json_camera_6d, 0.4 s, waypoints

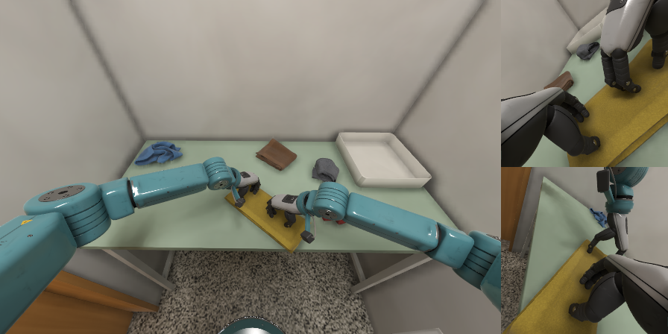R 96 171 593, 0 70 72, -74 -48 47, 40, tips 15 19 124, 21 75 125, 5 75 125. L -7 104 658, 0 69 72, -67 53 -51, 40, tips 15 -19 124, 21 -75 125, 4 -75 125. Base. Head -5 46. Camera 1366, 0 -69 -72
{"right": {"position": [0.096, 0.171, 0.593], "rotation": [-0.673, 0.529, -0.518, -0.740, -0.484, 0.467], "gripper": 0.040, "thumb": [0.015, 0.019, 0.124], "index": [0.021, 0.075, 0.125], "middle": [0.005, 0.075, 0.125]}, "left": {"position": [-0.007, 0.104, 0.658], "rotation": [0.739, 0.485, -0.467, -0.673, 0.534, -0.512], "gripper": 0.040, "thumb": [0.015, -0.019, 0.124], "index": [0.021, -0.075, 0.125], "middle": [0.004, -0.075, 0.125]}, "base": [0.000, 0.000, 0.000], "head": [-0.088, 0.803]}

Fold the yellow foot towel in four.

{"right": {"position": [0.097, 0.182, 0.585], "rotation": [-0.786, 0.443, -0.431, -0.618, -0.564, 0.548], "gripper": 0.040, "thumb": [0.015, 0.020, 0.125], "index": [0.021, 0.074, 0.125], "middle": [0.004, 0.074, 0.125]}, "left": {"position": [0.010, 0.105, 0.660], "rotation": [0.616, 0.563, -0.550, -0.787, 0.442, -0.430], "gripper": 0.031, "thumb": [0.016, -0.028, 0.123], "index": [0.021, -0.070, 0.125], "middle": [0.004, -0.072, 0.124]}, "base": [0.000, 0.000, 0.000], "head": [-0.087, 0.803]}
